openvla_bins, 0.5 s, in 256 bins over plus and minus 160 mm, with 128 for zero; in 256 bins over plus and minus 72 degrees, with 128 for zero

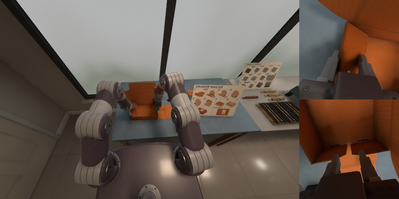R 71 71 917, 0 60 80, -3 -80 60, 43. L -165 82 930, 4 19 98, 100 -8 -2, 45. Base. Camera 859, 0 -61 -80

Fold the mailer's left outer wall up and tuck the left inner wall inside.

128 128 128 128 128 128 120 126 133 136 128 126 129 106 128 128 128
